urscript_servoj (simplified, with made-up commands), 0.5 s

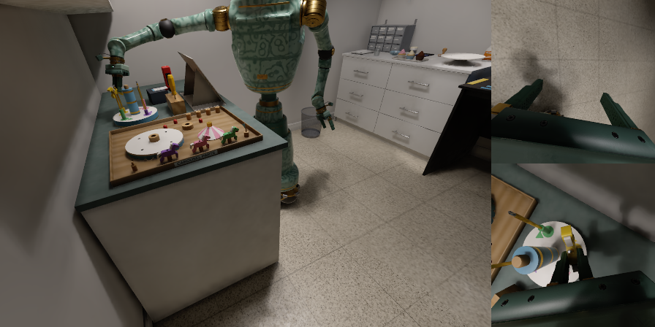R joints 82 75 -88 52 -90 65 -46, 502 -680 949, 43 0 -90, -2 -100 -1, 16. L joints -47 15 -13 66 -53 -38 31, -123 392 543, 8 46 -89, 84 45 31, 110. Torso joints 339. Base. Camera 1407 340 1233, -78 -30 -55, -31 95 -6
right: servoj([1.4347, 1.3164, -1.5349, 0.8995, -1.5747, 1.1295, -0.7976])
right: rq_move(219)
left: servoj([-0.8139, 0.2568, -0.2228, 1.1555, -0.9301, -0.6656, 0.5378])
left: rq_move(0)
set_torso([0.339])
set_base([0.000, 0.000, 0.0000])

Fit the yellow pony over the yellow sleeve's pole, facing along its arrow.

right: servoj([1.2436, 1.2202, -1.5018, 0.7611, -1.3958, 0.9766, -0.8740])
right: rq_move(232)
left: servoj([-0.8137, 0.2568, -0.2229, 1.1549, -0.9311, -0.6654, 0.5388])
